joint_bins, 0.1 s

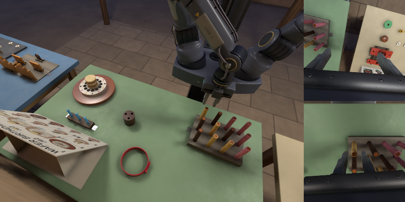R joints -9 38 29 115 -45 53 72, 355 -28 159, 0 0 -100, 5 100 0, 32. L joints 3 11 -4 94 -20 73 -1, 426 325 305, 0 0 -100, 0 100 0, 110. Torso joints 579. Base. Camera 813 -168 659, -61 -16 -78, -28 96 3

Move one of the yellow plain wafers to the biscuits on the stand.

128 129 127 127 127 128 128 72 128 128 128 128 128 128 128 255 128 128 128 128
